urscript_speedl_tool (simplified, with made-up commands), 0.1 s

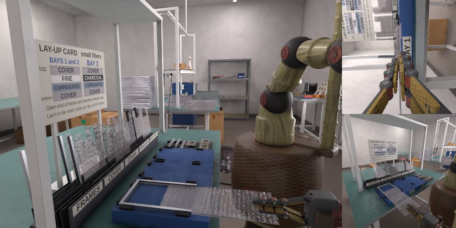R 235 354 563, -96 2 28, 2 100 0, 1. Base. Camera 1152, 0 17 98, 100 2 0

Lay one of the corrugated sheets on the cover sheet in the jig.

speedl(in_tool([0.002, 0.001, 0.038, 0.00, 0.00, 0.00]), a=5)
rq_move(255)
set_base([0.000, 0.000, 0.00])
